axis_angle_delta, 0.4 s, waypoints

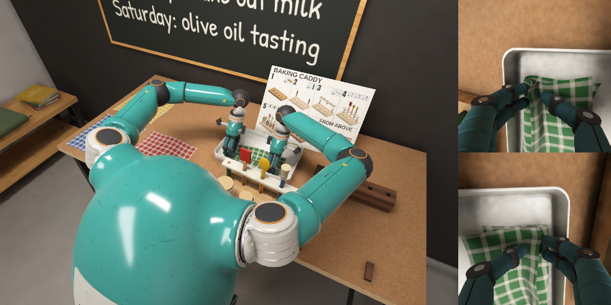R 495 -93 26, -19 0 -98, -98 -4 19, 20, tips 0 -19 145, 12 18 147, -12 18 147. L 487 93 30, -26 0 -97, 97 3 -26, 15, tips 0 17 145, 12 -16 147, -12 -16 146. Base. Camera -202 -295 828, 61 35 -71, 50 -87 0

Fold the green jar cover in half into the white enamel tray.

right position: 0.0 0.0 -0.2; gripper: 1.0; thumb: 0.0 0.4 0.0; index: 0.0 -0.5 0.0; middle: 0.0 -0.5 0.0
left position: 0.0 0.0 0.0; gripper: 0.6; thumb: 0.0 -0.4 0.0; index: 0.0 0.5 0.0; middle: 0.0 0.4 0.0
base: 0.0 0.0 0.0
